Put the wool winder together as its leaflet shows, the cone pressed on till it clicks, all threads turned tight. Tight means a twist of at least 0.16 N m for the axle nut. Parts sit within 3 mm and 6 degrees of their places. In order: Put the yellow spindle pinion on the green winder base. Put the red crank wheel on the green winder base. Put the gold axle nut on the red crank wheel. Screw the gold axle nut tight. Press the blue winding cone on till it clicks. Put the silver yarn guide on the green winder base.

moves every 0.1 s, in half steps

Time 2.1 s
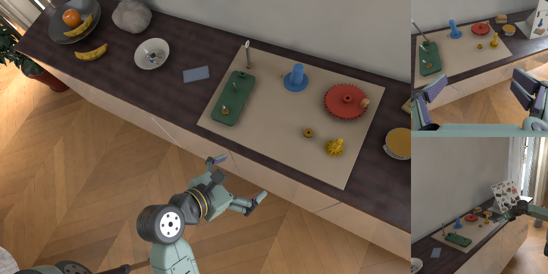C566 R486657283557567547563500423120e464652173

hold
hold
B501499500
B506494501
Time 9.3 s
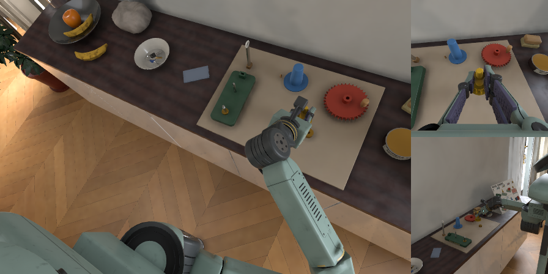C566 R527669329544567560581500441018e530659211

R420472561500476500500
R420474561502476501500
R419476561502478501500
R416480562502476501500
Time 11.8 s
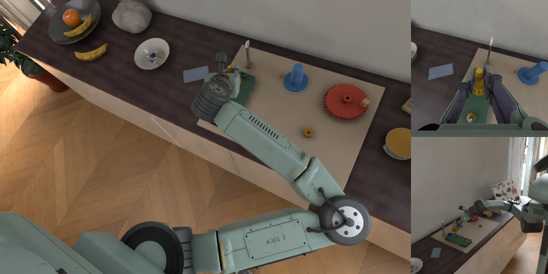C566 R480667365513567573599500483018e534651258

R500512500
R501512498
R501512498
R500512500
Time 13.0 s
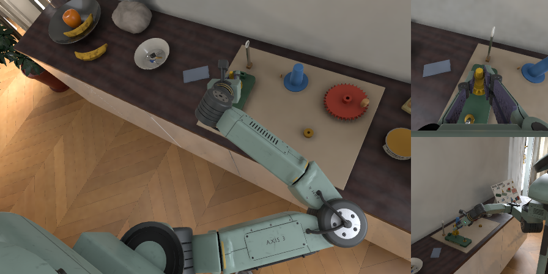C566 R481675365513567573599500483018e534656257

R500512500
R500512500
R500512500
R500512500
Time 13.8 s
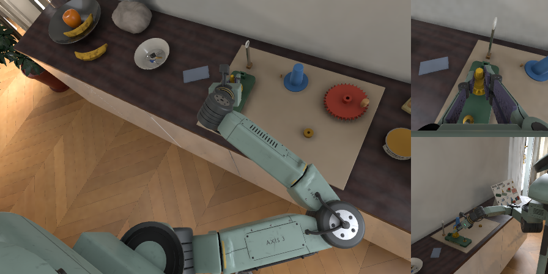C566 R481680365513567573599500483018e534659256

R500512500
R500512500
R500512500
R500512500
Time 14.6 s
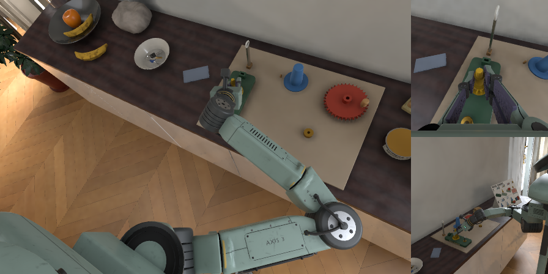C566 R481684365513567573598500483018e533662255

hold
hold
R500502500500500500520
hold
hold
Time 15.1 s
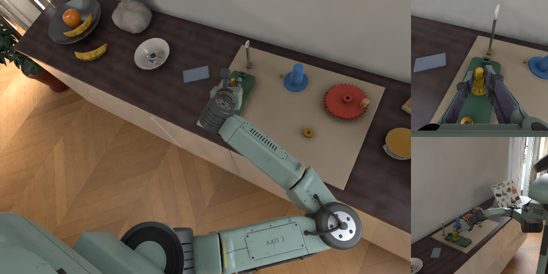C566 R481685365513567573598500483025e533662255

hold
hold
hold
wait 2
R499484496500500500506
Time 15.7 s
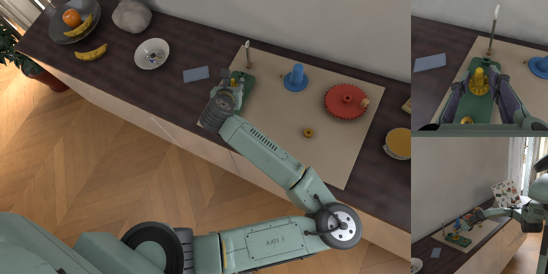C566 R481685365513567573598500483038e533662255

R499466489
R501448482500498500500
R509444478496496499500
R540454479488486498500
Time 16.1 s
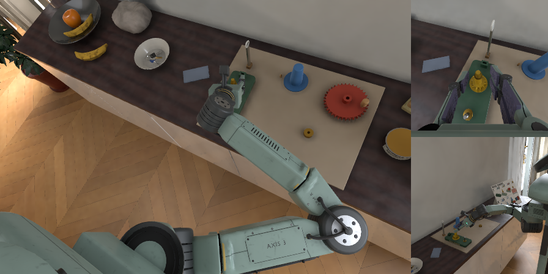C566 R481675361512567573599500484044e534657253

R573468481478476497500
R595480483473468498500
R601490485471466497500
R603496486471466497500
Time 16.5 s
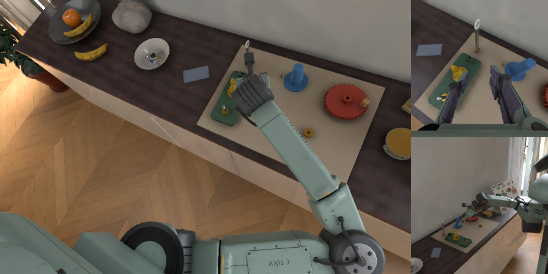C566 R499670357499580561600497505044e537648242

R603498484470466497500
R605500484471466493500
R607504485471464491500
R603508486472464489500
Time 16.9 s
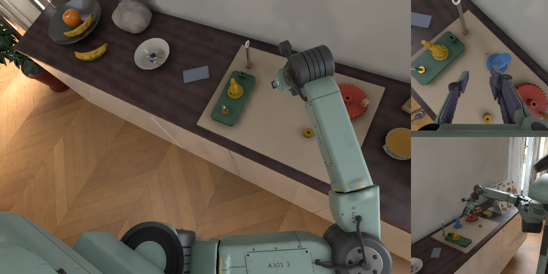C566 R521670354489591541595498531044e537642243

R607512485471464487500e496474541
R607514485473466485500
R607518485474466484500
R605518484475466480500
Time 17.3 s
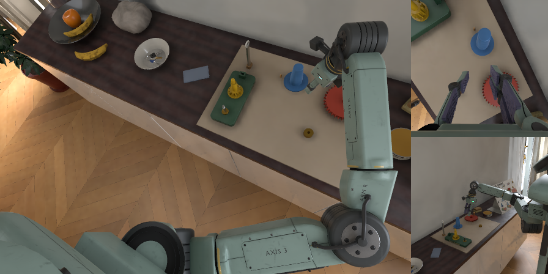C566 R541672351488597522585498552044e536636252

R601520485475466480500
R592524486478470483500
R576528490481476486500
R548532494489484488500
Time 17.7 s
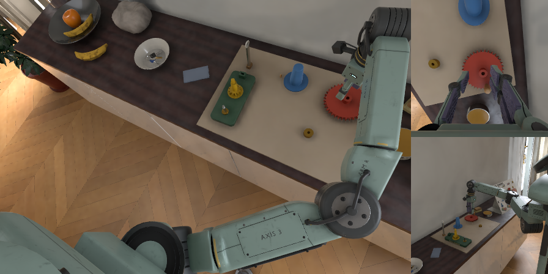C566 R562677347496600504571500571044e533632263

R519530500496494492500
R504520499
hold
hold
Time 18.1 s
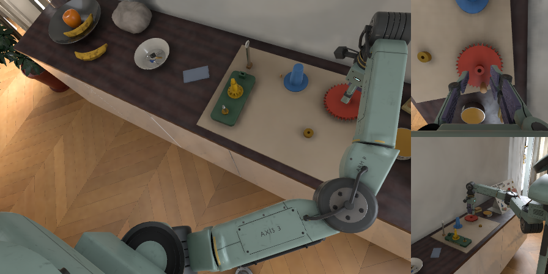C566 R566682347499600500567500574044e533634263

hold
R502512501
R500524500
R500536500498500499500
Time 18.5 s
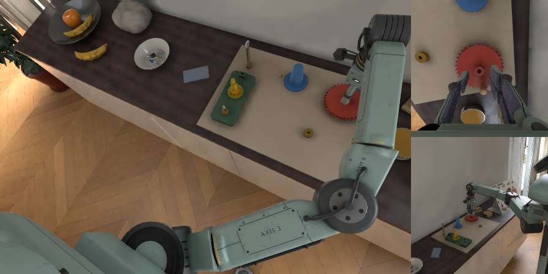C566 R566684347500600500567500574044e533635263

R500538500
R497532501
R500524500
R500512500
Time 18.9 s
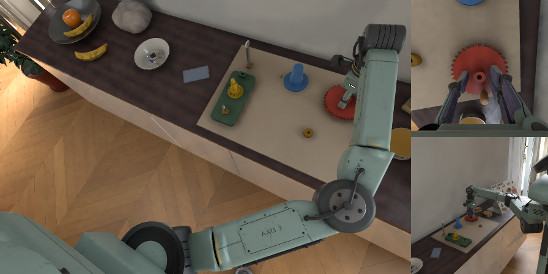C566 R566691347500600499567500574044e534638263

hold
hold
hold
R500500500500500500460
R500500500500500500460
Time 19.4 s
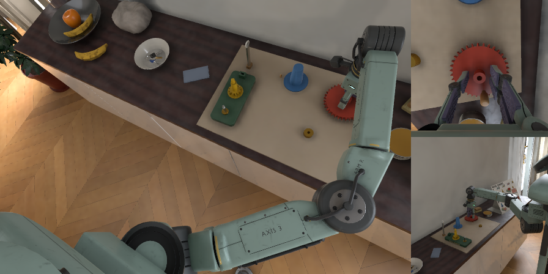C566 R566691347500600500567500574043e534638263

R500500500500500500460
R500500500500500500462
hold
hold
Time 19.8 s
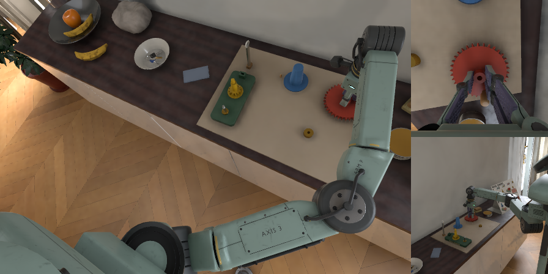C566 R566691347500600500567500574022e534638263

hold
hold
hold
hold
R500484500
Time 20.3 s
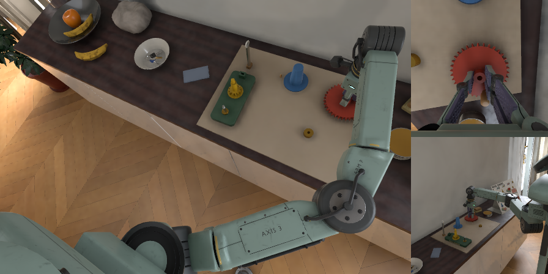C566 R566691347500600500567500574022e534638263

R498464499
R481446500500508500500
R458438500500518500500
R433442500500528500500
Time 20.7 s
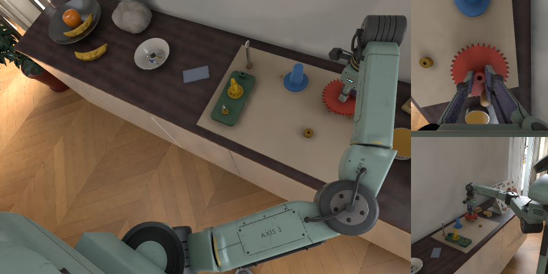C566 R561682347500600500572500570022e534633262

R415450499500538500500
R404454500500542500500e500468485
R402454499499544502500e497456491
R400454499499544502500e494456492
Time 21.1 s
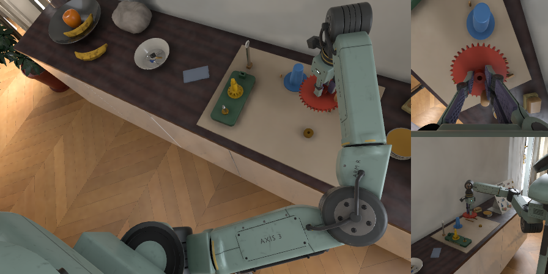C566 R545672347501600500587499550022e533626258

R402460499499544502500e494468500
R399460500499544502500e492470506
R399462500499544502500e490470512
R399464500501544503500e488466511
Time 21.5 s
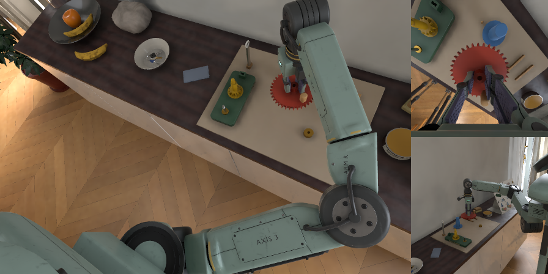C566 R521663347501600500599499515022e532619259

R396466499501546503500e486466517
R396470499499546502500
R393472501499546502500
R399478500499544502500e482478530
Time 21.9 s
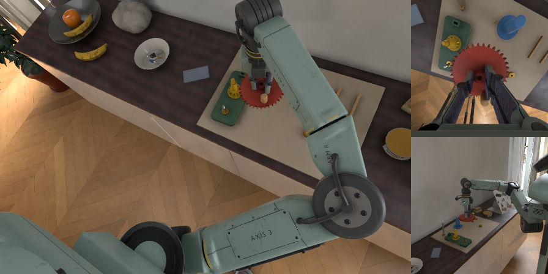C566 R499657347500600500598500482022e529612263

R401484501500544500500e481482534
R404500500500542500500
R415518499499538502500
R433538500501530503500
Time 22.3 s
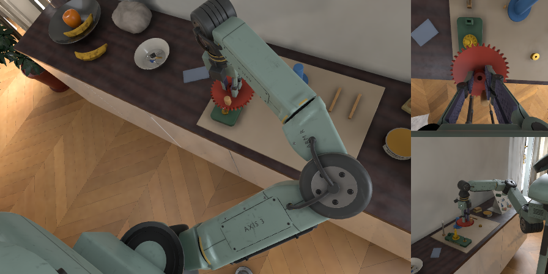C566 R479657347500600500588499453022e525608270

R451552502501522503500
R473560500499514502500
R485560500
R494550500500502500500
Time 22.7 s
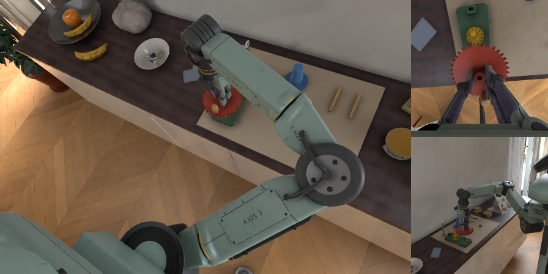C566 R472667347500600499582500443022e524611274

R497536501
R500520500
hold
hold
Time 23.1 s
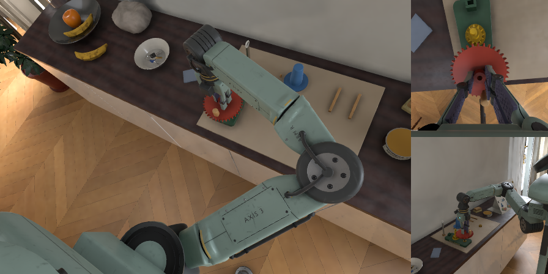C566 R471674347500600500582500443022e525613274

hold
R500500500
R500506500
R498510499500502500500
R499510497
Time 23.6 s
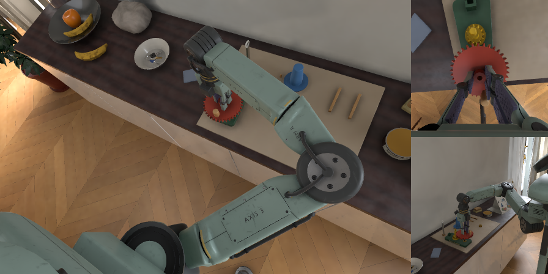C566 R471675347500600500582500443022e525613274

R501510498
R500510500
R500512500
R500512500
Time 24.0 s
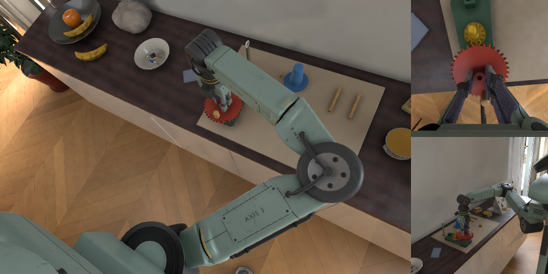C566 R471678347500600500582500442022e525614274

R500510500
R500510500
R500510500
R500510500
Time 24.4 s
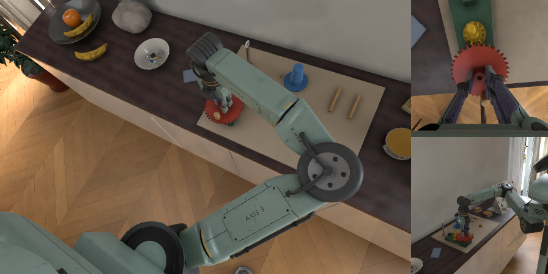C566 R471680347500600500582500442022e525615275

R500510500
R500512500
R500512500
R500510500
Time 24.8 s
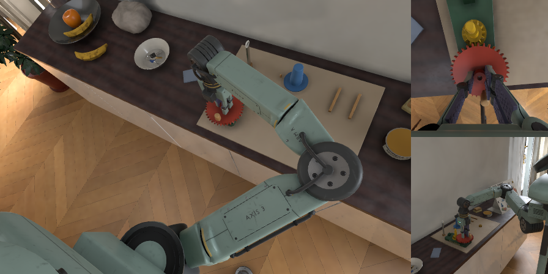C566 R471683347500600500582500442022e526616275

R500510500
R500510500
R500510500
R500510500
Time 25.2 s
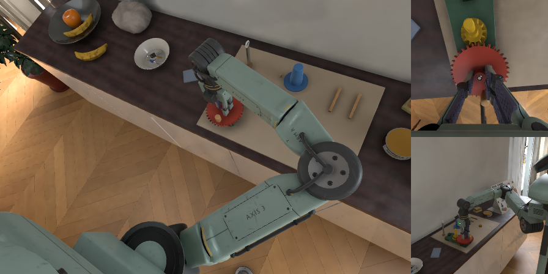C566 R471685347500600500582500442022e526617275

R500512500
R500510500
R500506500
R500502500
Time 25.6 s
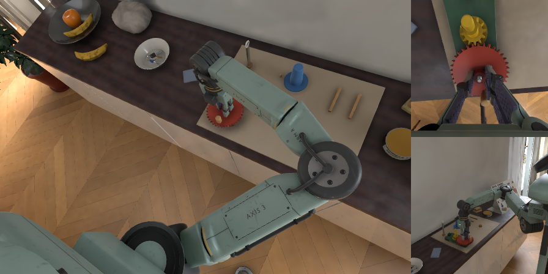C566 R471687347500600500582500442022e526618275

hold
R500500500
hold
R500500500499500502518
hold
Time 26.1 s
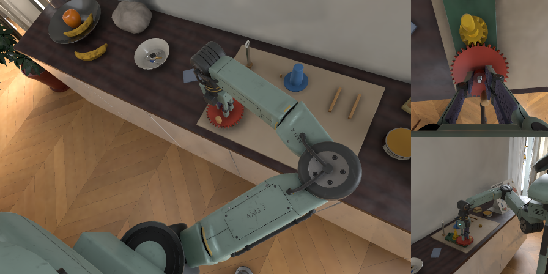C566 R471687347499600499582501442025e526619275

R500500500500500500500
hold
hold
hold
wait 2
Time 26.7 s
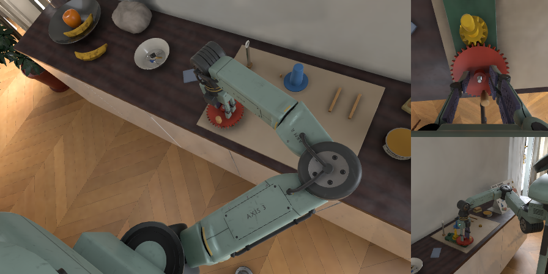C566 R471687347499600500582500442040e526619275

R500484500500500500504
R503466499500498500500
R512448495500490500500
R526446491500478500500
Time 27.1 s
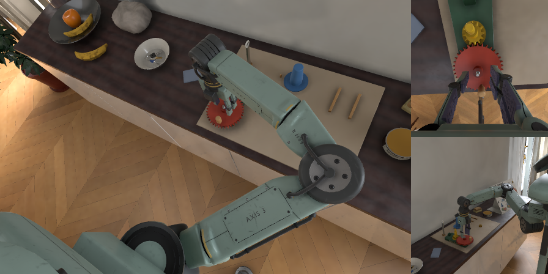C566 R472681347499600500584500445044e526616274

R551464482500458500500e519508460
R573484474500438500500
R585498470500428500500
R587500468501424498500
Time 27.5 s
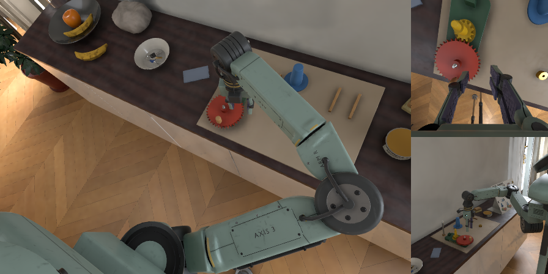C566 R486676342499600500598501482044e531619263

R587502468501424498500
R585504470500426500500
R587508468498424499500
R585510470499426497500
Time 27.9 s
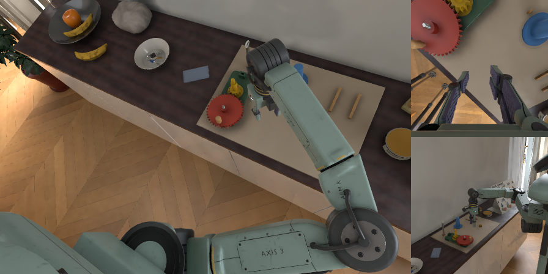C566 R507677334499600500590500543044e535625250

R585512470501426498500
R585516470501424498500
R585518470500426500500
R583520469500428500500
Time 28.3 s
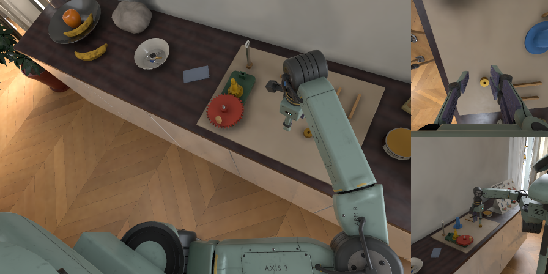C566 R525680327499600500554500584044e536631239

R573524472501436498500
R558528480501448498500
R537530488499466497500
R514528494498486499500
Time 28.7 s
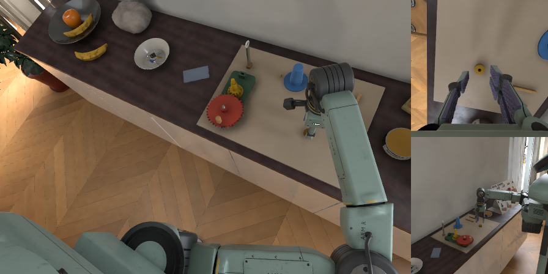C566 R535686323500600500525500597044e537636234

R503516499
R500506500
hold
hold
R500510500
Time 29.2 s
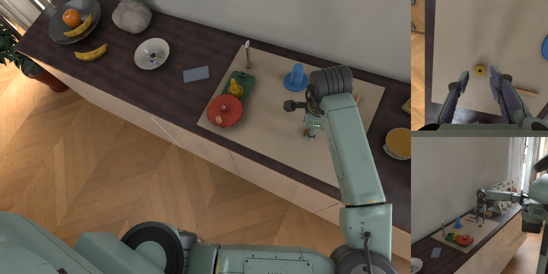C566 R536688323500600500525500597044e537637233

R500520500
R499530502
R499534502501500498500
R500530500
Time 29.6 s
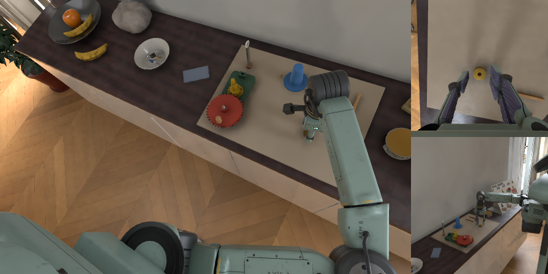C566 R535694324500600500525500597044e537640233

R500520500
R500510500
hold
hold
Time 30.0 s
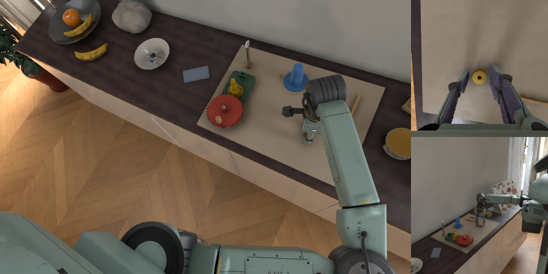C566 R535697324501600500525500597044e537641233

hold
R500500500500500500460
R500500500500500500460
R500500500500500500460
R500500500500500500462
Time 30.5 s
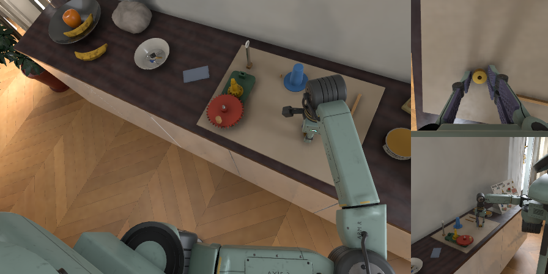C566 R536696324501600500525500597034e537641233

hold
hold
hold
hold
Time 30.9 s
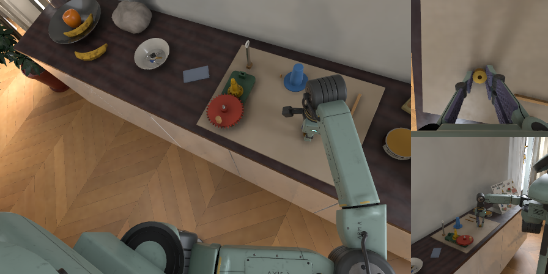C566 R536696324501600500525500597025e537641233

hold
hold
R500484500
R497466501500498500500e500490500
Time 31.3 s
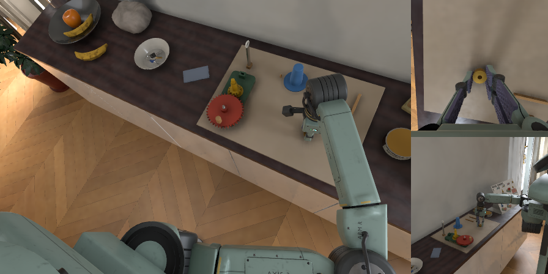C566 R535694323501600500525500597025e537640233

R486452506500486500500
R467446511500472500500
R446454519500452500500
R427466528499436502500
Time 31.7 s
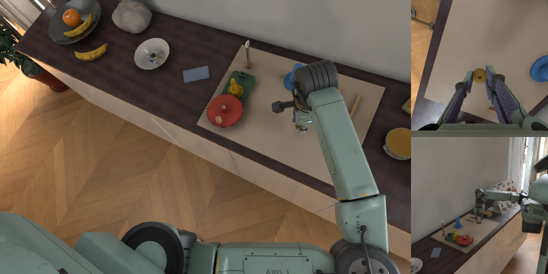C566 R527684327501600501498499600025e537636236

R420472530499430502500
R417474531500428500500
R415474530500426500500
R418478529500428500500e491464550
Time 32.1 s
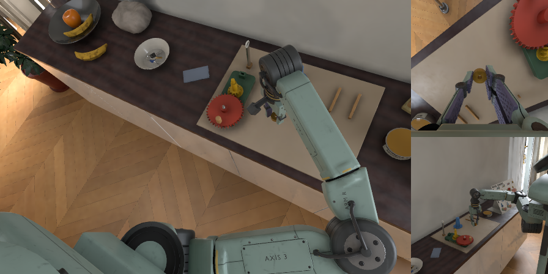C566 R509679333500600501447500585025e536633247

R418480529499428502500e490466551
R415482530499426502500e489478557
R418488529500428500500e487496561
R418490529500428500500
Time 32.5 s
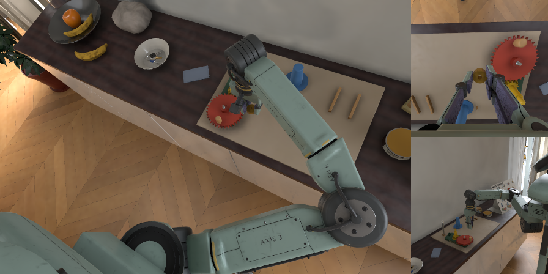C566 R492676340500600500411500545025e534628259

R417490531502428501500
R420492530499430502500
R429496526499438502500
R441500522500448500500
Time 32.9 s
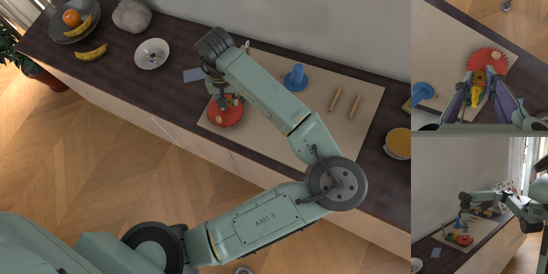C566 R477674345499600500400499503025e529629273

R460508513502466501500
R481516507502482501500
R493514502
hold
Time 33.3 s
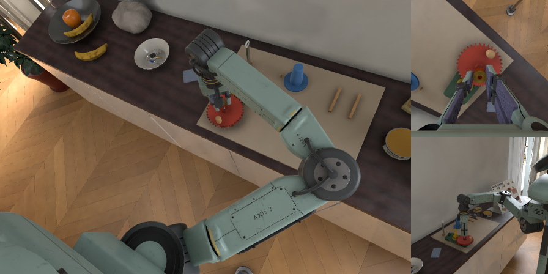C566 R471677347499600500401499486025e528630277

hold
hold
R500502500
R501506503
R501510503498500499500
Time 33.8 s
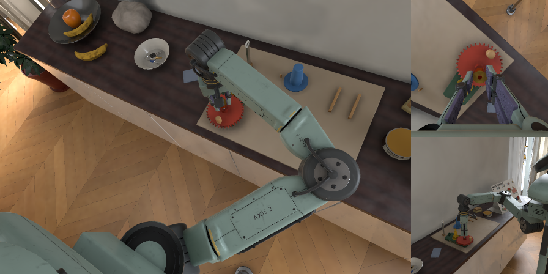C566 R471677347499600501401499486025e528631277

R500512500
R500512500
R500512500
R500512500
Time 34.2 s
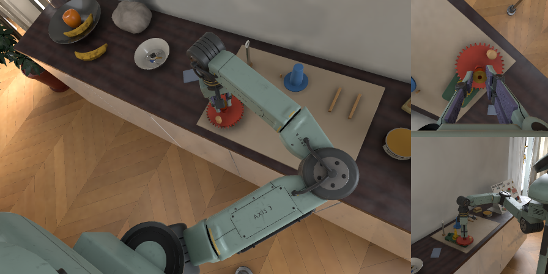C566 R471680347500600500401500486025e528632278

R500510500
R500510500
hold
hold
